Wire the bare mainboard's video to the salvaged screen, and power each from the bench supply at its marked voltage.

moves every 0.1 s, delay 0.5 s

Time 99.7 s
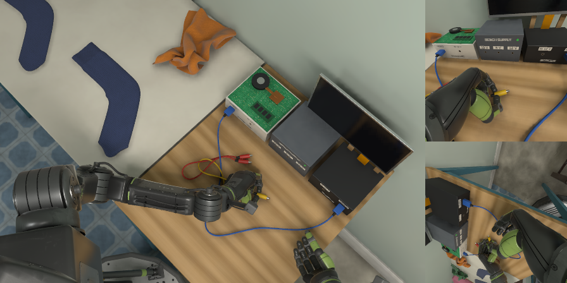C569 R561797304464515592520598492026t515526624i521567625m504567626r488568622l472570609e509757218 L533824336548587485471499404000t518464606i518442608m506455563r490457556l478458551e427789335

Li500498500m500500506r500501505l500501504
Lr500501505l500500504
Li500501500r500500503l500500504
Lm500500501r500500503l501500504
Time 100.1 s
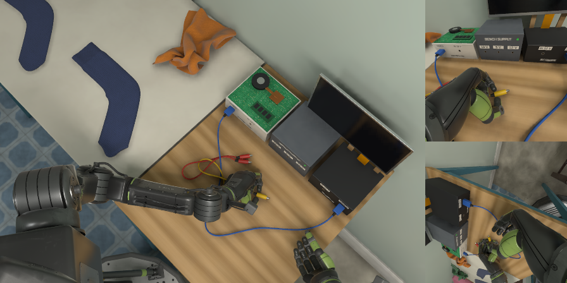C569 R561797304464515592520598492026t515526624i521567625m504567626r488568622l472570609e510757218 L533824336548587485471499404008t518470606i518437607m506456564r490458557l478459552e427789335

hold
Lr500500502l501500502
L500500500500502499500
L500500500500505499500
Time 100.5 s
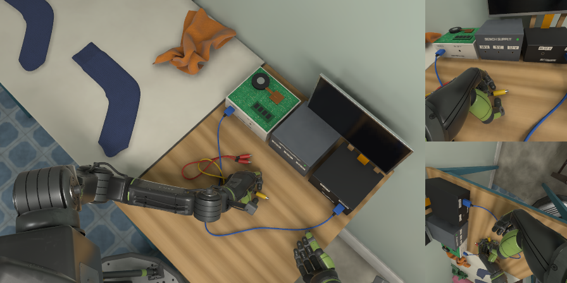C569 R561797304464515592520598492026t515526624i521567625m504567626r488568622l472570609e510757218 L533824336548587485471499404011t518471606i518433608m506457573r490460564l478461558e427789335

L500501501500507500500l500501500
L501503501500509500500r500499500
L501503501500509500500r500499499
L501503501499508500500l500500499e498494515
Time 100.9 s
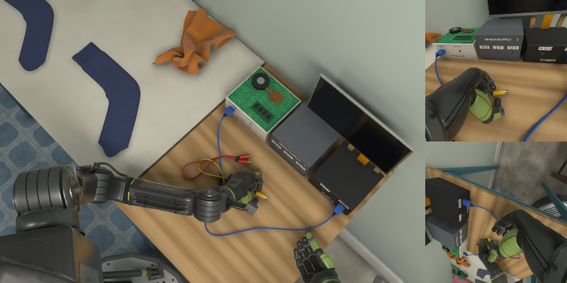C569 R561797304464515592520598492026t515526624i521567625m504567626r488568622l472570609e510757218 L533824336547587485471499404010t518471606i518434607m506457574r490460567l479461561e427789334

L501504501499505500500t499496501i500504501l500499498
hold
Li500504500
L499504499499501500500t499498500i500505500
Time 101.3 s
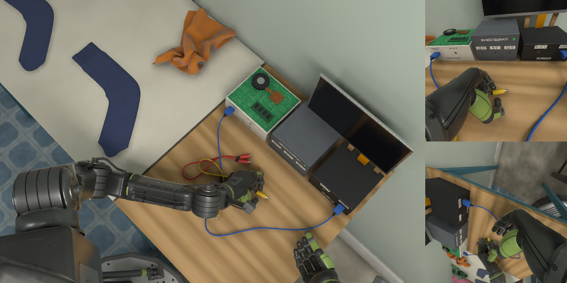C569 R561797304464515592520598492026t515526624i521567625m504567626r488568622l472570609e510757218 L533824336546587481462500407010t518471606i518435607m506457574r490460567l479462562e426788338

Lt499498500
Lt499502500i500505500
Lt499502500i500501500
Lt500499499i501503499r500500499l500500499
